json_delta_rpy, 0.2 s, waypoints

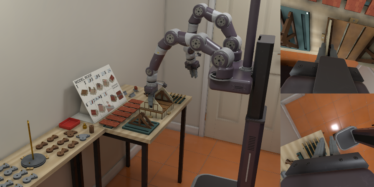R 319 -284 189, -15 -29 -94, -96 28 7, 18. L 503 109 98, -1 0 -100, -8 -100 0, 16. Base. Camera -182 1937 948, 36 -86 -37, -92 -39 0

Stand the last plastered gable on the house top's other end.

{"right": {"position": {"x": -0.1, "y": 0.1, "z": 0.1}}, "left": {"position": {"x": -0.3, "y": 0.1, "z": -0.9}, "rotation": {"roll": 0.0, "pitch": 0.1, "yaw": 0.0}, "grip": 0.30}, "base": {"forward": 0.2, "left": 0.0, "turn_left": 0.0}}
